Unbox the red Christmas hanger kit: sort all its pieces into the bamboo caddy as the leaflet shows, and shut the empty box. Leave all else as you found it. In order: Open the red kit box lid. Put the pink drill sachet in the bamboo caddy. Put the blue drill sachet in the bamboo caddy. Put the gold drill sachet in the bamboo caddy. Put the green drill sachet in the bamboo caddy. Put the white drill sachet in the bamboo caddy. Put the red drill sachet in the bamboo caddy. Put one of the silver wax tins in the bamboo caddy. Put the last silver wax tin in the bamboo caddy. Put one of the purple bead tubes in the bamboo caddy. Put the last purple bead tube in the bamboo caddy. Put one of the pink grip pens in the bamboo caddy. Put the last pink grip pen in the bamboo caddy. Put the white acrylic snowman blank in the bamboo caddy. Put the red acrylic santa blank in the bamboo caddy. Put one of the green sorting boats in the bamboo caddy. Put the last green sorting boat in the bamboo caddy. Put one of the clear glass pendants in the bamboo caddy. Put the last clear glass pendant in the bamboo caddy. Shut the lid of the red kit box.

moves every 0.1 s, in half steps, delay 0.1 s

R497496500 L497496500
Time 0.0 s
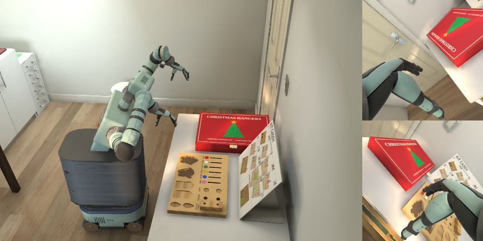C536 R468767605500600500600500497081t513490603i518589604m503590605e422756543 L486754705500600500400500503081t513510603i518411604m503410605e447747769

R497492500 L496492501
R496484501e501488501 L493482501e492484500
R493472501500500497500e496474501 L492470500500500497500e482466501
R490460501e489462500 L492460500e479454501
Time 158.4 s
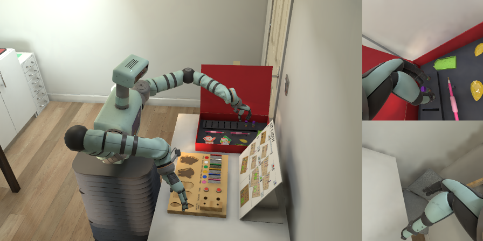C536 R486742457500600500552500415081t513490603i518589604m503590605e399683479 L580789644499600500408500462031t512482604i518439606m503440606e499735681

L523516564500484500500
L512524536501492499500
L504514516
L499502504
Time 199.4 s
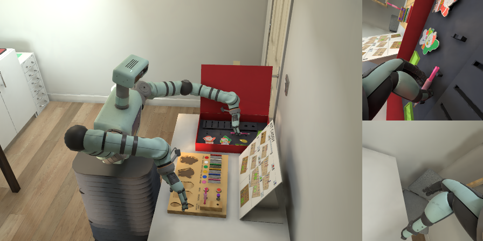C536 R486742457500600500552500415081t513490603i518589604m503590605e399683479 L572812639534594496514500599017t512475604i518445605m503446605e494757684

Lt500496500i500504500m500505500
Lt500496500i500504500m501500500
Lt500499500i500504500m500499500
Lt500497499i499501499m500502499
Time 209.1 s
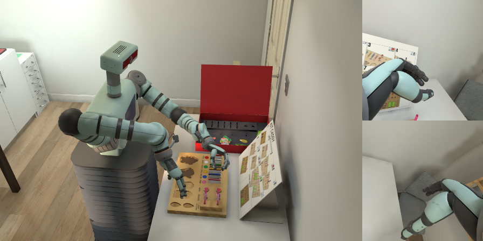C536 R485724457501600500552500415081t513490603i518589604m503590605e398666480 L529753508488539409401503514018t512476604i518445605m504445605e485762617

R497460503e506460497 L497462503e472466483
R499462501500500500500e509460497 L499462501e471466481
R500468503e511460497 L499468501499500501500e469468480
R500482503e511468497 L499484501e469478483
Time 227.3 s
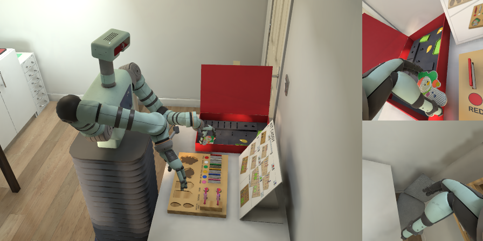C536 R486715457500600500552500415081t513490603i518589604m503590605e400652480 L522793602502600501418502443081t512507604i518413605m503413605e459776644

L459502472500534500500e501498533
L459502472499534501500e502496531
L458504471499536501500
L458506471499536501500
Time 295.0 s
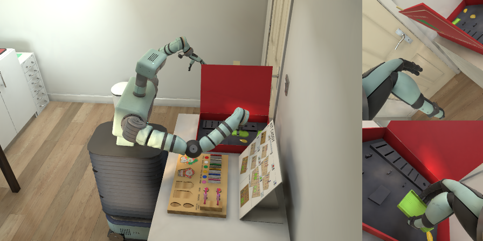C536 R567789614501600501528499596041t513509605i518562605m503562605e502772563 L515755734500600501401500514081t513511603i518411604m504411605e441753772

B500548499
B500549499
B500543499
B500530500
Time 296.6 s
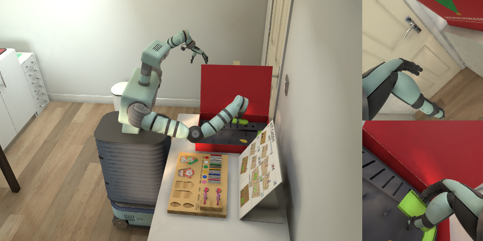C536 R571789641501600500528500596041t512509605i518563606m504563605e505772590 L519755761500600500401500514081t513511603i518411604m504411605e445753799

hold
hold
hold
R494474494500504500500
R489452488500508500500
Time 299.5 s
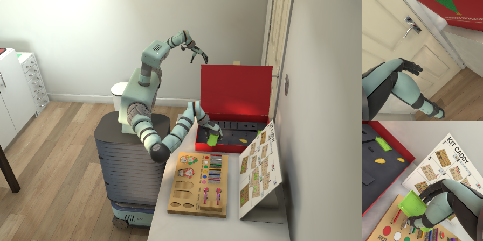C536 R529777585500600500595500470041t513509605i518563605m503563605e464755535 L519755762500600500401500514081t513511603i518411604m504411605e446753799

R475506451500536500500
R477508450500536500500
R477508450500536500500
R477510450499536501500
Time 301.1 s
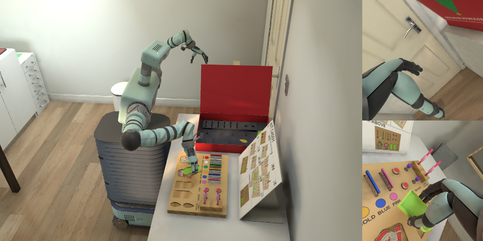C536 R502791545501600500517500401041t512509605i518563605m503563606e434731532 L519755761500600500401500514081t513511603i518411604m504411605e446753799

R447538468500534500500
R451546469500532500500
R468548481500520500500
R485544490499508501500
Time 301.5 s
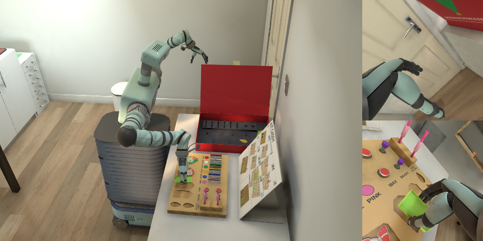C536 R490801537501600500488500401041t512509605i518563605m503563606e430727534 L519755762500600500401500514081t513511603i518411604m504411605e446753799

R494526497t501508499
R497506500500502500500
R497498500
hold
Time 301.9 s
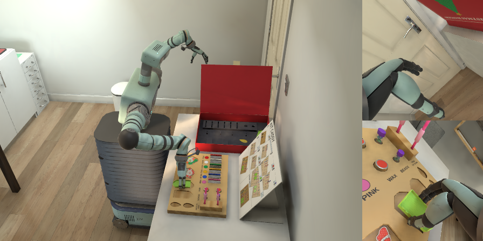C536 R489807537501600500486500401041t512509605i518563605m503563606e431730533 L519755761500600500401500514081t513511603i518411604m504411605e446753799

hold
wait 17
Rt502508500m500496499
hold
hold
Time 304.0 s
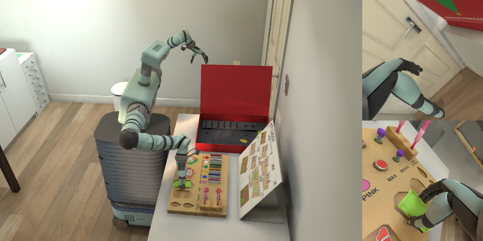C536 R489806537501600500486500401041t513509605i518563605m503563606e431730533 L519755761500600500401500514081t513511603i518411604m504411605e446753799

hold
R500500500500498506500
R503502503503496511500
R501502501503498511500t499508499
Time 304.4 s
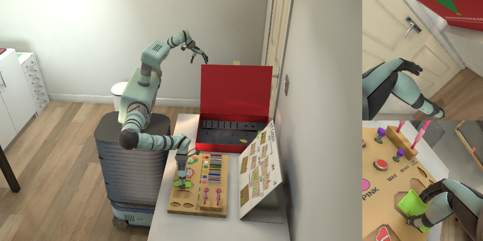C536 R489807537499600500486500401041t514509605i518563605m503563606e432731532 L519755762500600500401500514081t513511603i518411604m504411605e446753799

R500500500
hold
R499496499500498500500
hold
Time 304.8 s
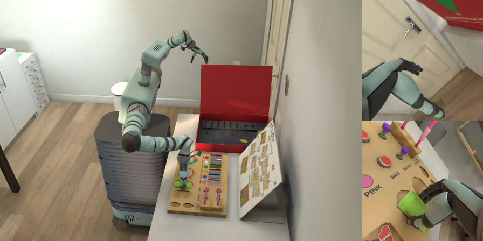C536 R490807537493600501487500401041t513509605i518563605m503563606e433733532 L519755761500600500401500514081t513511603i518411604m504411605e446753799

R497498500500500500500
hold
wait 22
Rt499508500
hold
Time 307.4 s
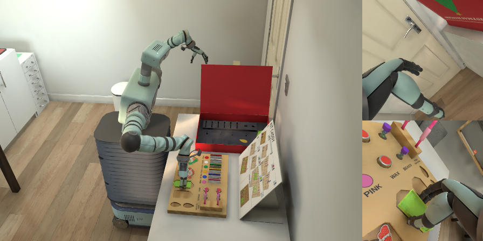C536 R489807537493600501488500401041t513509604i518563605m503563606e433733532 L519755761500600500401500514081t513511603i518411604m504411605e446753799

hold
hold
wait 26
Rt501508499i500496500
hold
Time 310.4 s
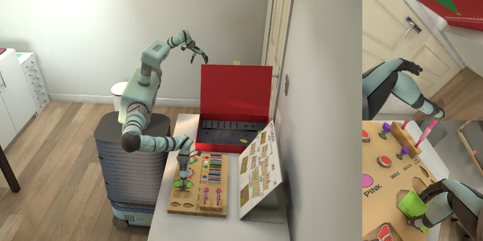C536 R489807537493600501488500401041t512509605i518563605m503563606e433733532 L519755761500600500401500514081t513511603i518411604m504411605e446753799

hold
hold
hold
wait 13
R500472500
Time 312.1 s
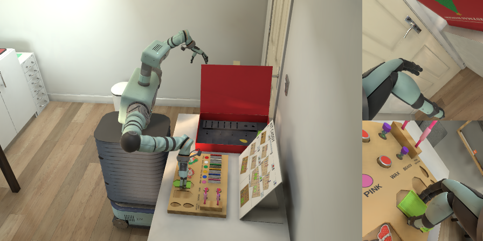C536 R489807537493600501488500401041t513509604i518563606m503563606e433733532 L519755761500600500401500514081t513511603i518411604m504411605e446753799

R500448500500498500500
R501434496500486500500
R506430492500474500500
R510444490500468500500
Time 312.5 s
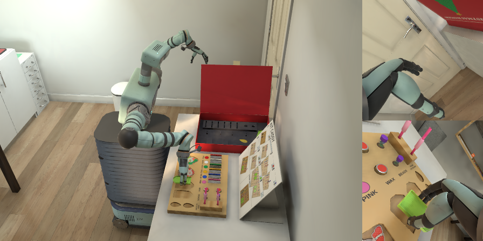C536 R490798536493600501493500400041t513509604i518563606m503563606e430727534 L519755761500600500401500514081t513511603i518411604m504411605e446753799

R512464489500466500500
R510474487500464500500
R507478487500462500500
R504480490500464500500
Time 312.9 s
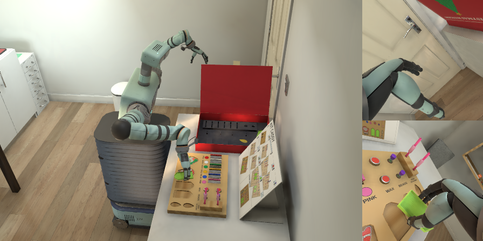C536 R493789534493600499519500402041t513509604i518563606m503563606e424719538 L519755762500600500401500514081t513511603i518411604m504411605e446753799

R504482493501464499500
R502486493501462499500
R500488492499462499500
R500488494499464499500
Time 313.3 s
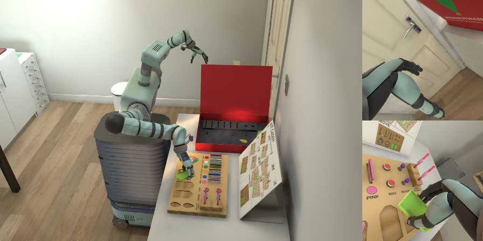C536 R494786532494600498546501411041t513509604i518563606m503563606e417714542 L519755762500600500401500514081t513511603i518411604m504411605e446753799

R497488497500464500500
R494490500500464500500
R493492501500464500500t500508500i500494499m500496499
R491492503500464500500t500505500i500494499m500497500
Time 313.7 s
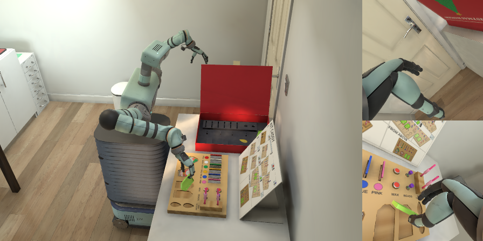C536 R494784531495600496566500425035t513513604i518561605m503561605e411712546 L519755761500600500401500514081t513511603i518411604m504411605e446753799

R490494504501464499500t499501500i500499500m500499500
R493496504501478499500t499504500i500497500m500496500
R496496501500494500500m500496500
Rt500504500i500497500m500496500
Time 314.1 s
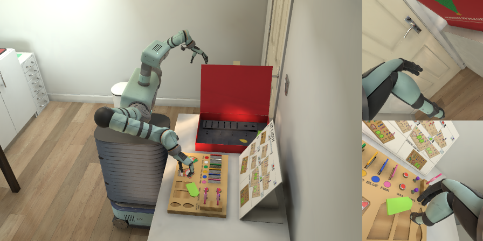C536 R493783532497600495584500446025t513518604i518556605m503557605e406711548 L519755761500600500401500514081t513511603i518411604m504411605e446753799

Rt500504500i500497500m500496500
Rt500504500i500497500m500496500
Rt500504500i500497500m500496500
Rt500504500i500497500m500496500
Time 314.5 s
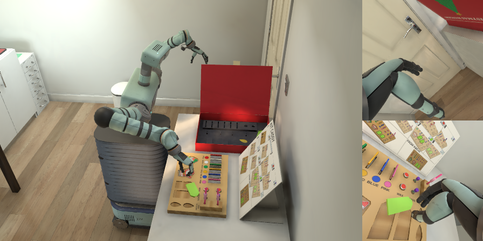C536 R493783532496600495584500446016t513523604i518552605m503552605e406711548 L519755761500600500401500514081t513511603i518411604m504411605e446753799

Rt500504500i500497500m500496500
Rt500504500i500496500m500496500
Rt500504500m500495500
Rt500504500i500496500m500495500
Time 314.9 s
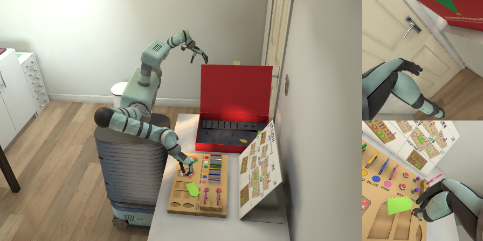C536 R493783532496600495584500446007t513528604i518548605m503547605e406711548 L519755761500600500401500514081t513511603i518411604m504411605e446753799

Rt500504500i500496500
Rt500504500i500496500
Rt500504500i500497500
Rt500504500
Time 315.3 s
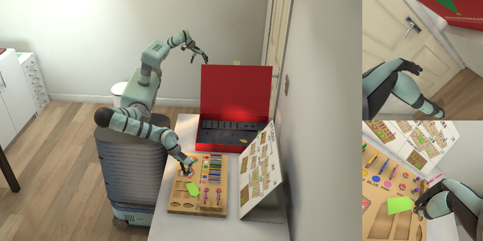C536 R493783532496600495584500446000t513532604i518544605m503542605e406711548 L519755761500600500401500514081t513511603i518411604m504411605e446753799

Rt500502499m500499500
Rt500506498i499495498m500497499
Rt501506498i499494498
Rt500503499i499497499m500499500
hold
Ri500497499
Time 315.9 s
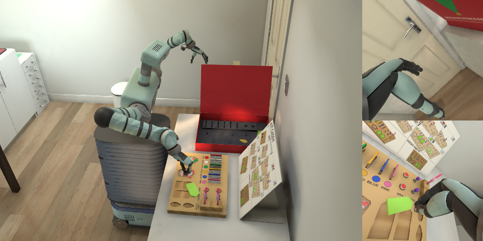C536 R493783532496600495584500446000t512534604i518542605m503541605e406711548 L519755761500600500401500514081t513511603i518411604m504411605e446753799

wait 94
Ri500499499m500499499
Rt500495501i500509502m500497497
Rt500481503i500524504m501491482
Rt499467502i497534502m502492467
Rt500463498i497534497m501499465
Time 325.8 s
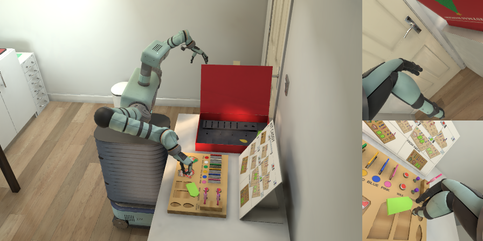C536 R493783532496600495584500446010t512524607i518559609m504533593e406711548 L519755761500600500401500514081t513511603i518411604m504411605e446753799

Rt501472496i496521496m501504479
Ri497515496m500503492
Rm500502497
Rt500497499m500502497
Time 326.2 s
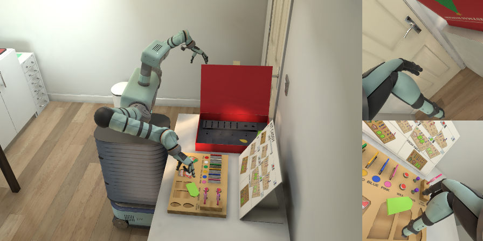C536 R493783532496600495584500446056t513491604i514585605m505535565e406711548 L519755761500600500401500514081t513511603i518411604m504411605e446753799

hold
hold
hold
R503502500496490501500t500504501i500499500
R506508500490478504500t500511501i500494501
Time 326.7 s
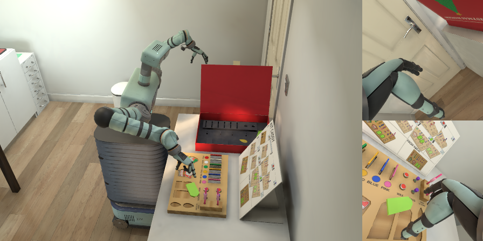C536 R493783532496600494585500447060t513490603i513588604m505537562e406711548 L519755761500600500401500514081t513511603i518411604m504411605e446753799

R507512502487472507500t500514501i500489501
R507514502486472505500t500506500i500490500
R507514502486470505500t500505500
R507514502486470505500t500505500i500501500
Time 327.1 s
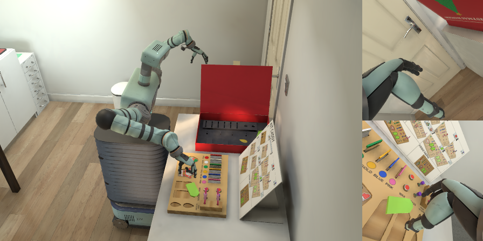C536 R495787532494598483594500466042t513501604i513575606m505537562e408712546 L519755761500600500401500514081t513511603i518411604m504411605e446753799

R507512502486470503500t500510500i500497500m500500498
R506512503484470501500t500502500i500498500m500500501
R506514503484470501500t500503500i500493499m500500499
R506514503484470501500t499496500i499501500m500500501
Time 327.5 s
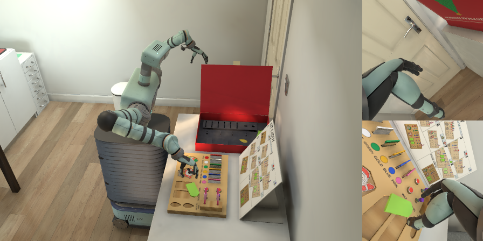C536 R497790532497595470599500489034t513508604i513573606m505537562e409713545 L519755761500600500401500514081t513511603i518411604m504411605e446753799

R504514501484470501500t500497500
R503514503484470498500t500497500
R501514507484470498500
R498514513486470497500
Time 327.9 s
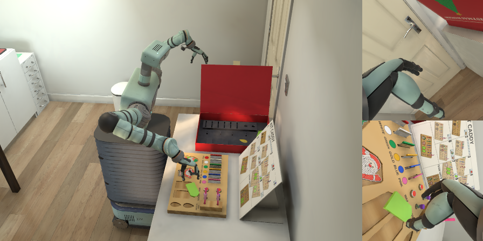C536 R498793532504592460600500509037t513505605i512574606m505537562e410715544 L519755761500600500401500514081t513511603i518411604m504411605e446753799

R494512517487474496500
R490508518489478497500
R493504513493488498500
hold
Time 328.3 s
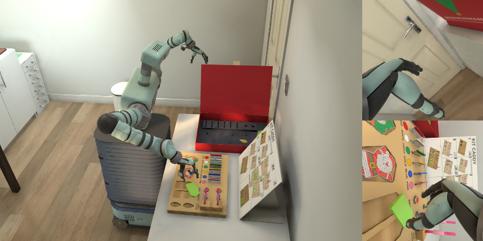C536 R498796535515587453595500530038t513505605i512574606m505537562e409716543 L519755761500600500401500514081t513511603i518411604m504411605e446753799

hold
hold
hold
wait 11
R497514500
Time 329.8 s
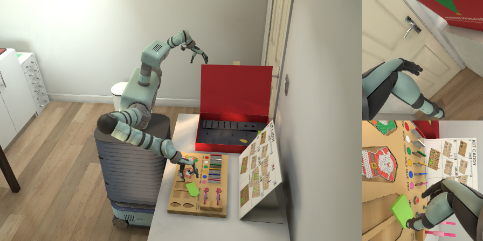C536 R498796536516586452595500531038t513505605i512574606m505537562e409716543 L519755761500600500401500514081t513511603i518411604m504411605e446753799

R497530500
R499536499
R499534499
R497530500
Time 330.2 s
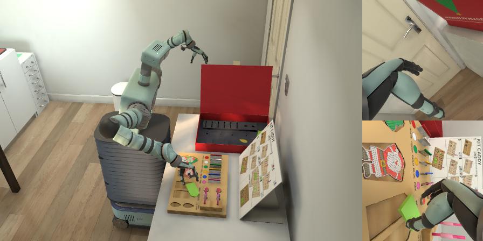C536 R498803536516586452595500531038t513505605i512574606m505537562e411720540 L519755761500600500401500514081t513511603i518411604m504411605e446753799

R497526500501500501500
R497514500
hold
hold
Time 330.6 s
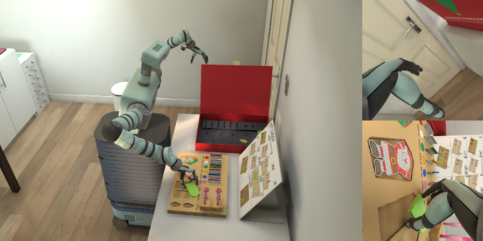C536 R498808536515587453595500531038t513505605i512574606m505537562e413723538 L519755761500600500401500514081t513511603i518411604m504411605e446753799

Rt500503500
Rt500505500i501497500
hold
Rt500504500
Rt500504500i501497500
Ri501496500
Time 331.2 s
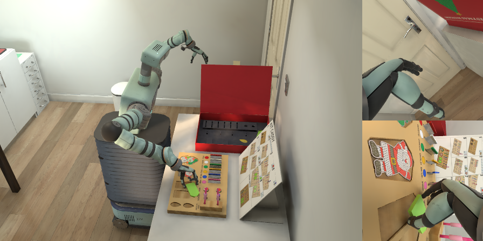C536 R498808536515587453595500531032t513510605i512573606m505537562e413723538 L519755762500600500401500514081t513511603i518411604m504411605e446753799

Rt500503500i500496500
Rt500503500i500496500
Rt500503500i500496500
Rt500504500i501495500
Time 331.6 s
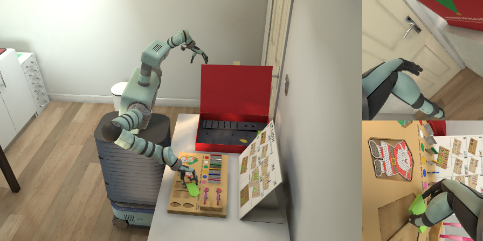C536 R498808536515587453595500531028t513513605i512570605m505537562e413723538 L519755762500600500401500514081t513511603i518411604m504411605e446753799

Rt500499500i501500500
Rt500503500i501496500m500500499
Rt500504499i501495499m500500497
Rt500505499i501494500
Rt500505499i501494500m500500497
Rm500500497
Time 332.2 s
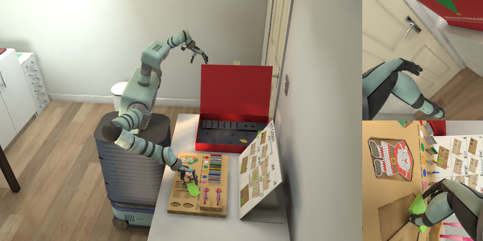C536 R498808536515587453595500531025t513515604i512569605m505537559e413723538 L519755762500600500401500514081t513511603i518411604m504411605e446753799

hold
Rm500500498
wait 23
Rt501505500i500494500
hold
hold
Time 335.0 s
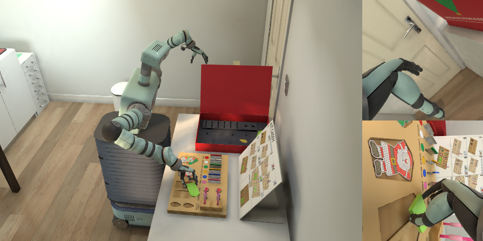C536 R498808536515587453595500531025t513515604i512569605m505537556e413723538 L519755762500600500401500514081t513511603i518411604m504411605e446753799

hold
hold
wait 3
R501486499510506502500
R504474499521512505500
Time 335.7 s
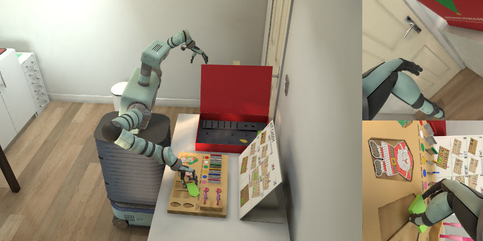C536 R498808536515587453595500531025t513515605i512569605m505537556e413723538 L519755762500600500401500514081t513511603i518411604m504411605e446753799

R506470497527516508500e506480509
R507470499530518508500e507482507
R507470499531518506500
R507472499531520503500
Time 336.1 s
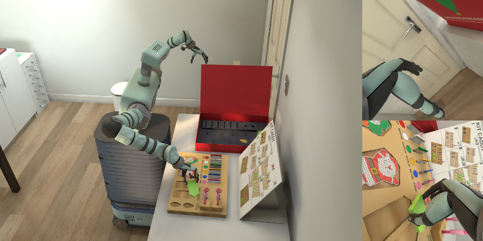C536 R499803536506595469598500520025t514515605i512568605m505537556e414719540 L519755761500600500401500514081t513511603i518411604m504411605e446753799

R507474499532520502500
R506474497532518502500
R507476499532518502500
R506476500533518499500
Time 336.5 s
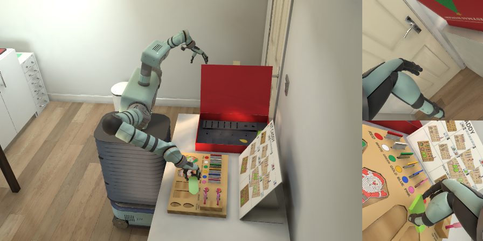C536 R500798536501599489600500507025t514515605i512568606m505537556e414716541 L519755761500600500401500514081t513511603i518411604m504411605e446753799

R504478499533518499500
R504480499531518498500
R504480499533518496500
R504480499533518496500
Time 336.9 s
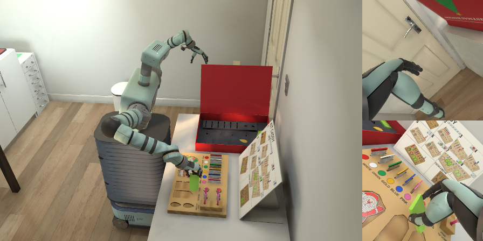C536 R502793537502599516600499491025t514515605i512568606m505537556e413719540 L519755761500600500401500514081t513511603i518411604m504411605e446753799

R504484499531520495500
R503488497530520493500
R501492499530518491500e487528493
R501496499530518491500t499505499e485536490
